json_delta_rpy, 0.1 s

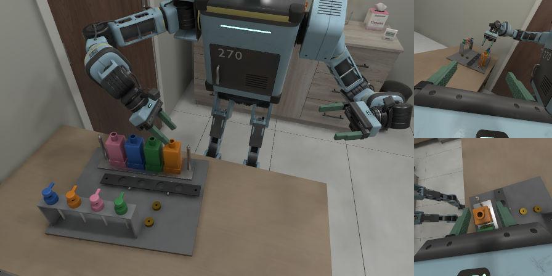R 487 -145 1000, -7 64 -77, 100 10 -1, 58. L 331 323 1052, 38 -92 -7, -92 -39 8, 110. Base. Camera 1041 139 1560, -70 -20 -69, -30 95 3

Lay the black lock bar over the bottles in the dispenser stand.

{"right": {"position": {"x": 2.9, "y": -0.2, "z": 4.9}, "rotation": {"roll": 0.0, "pitch": 0.0, "yaw": -4.2}}}
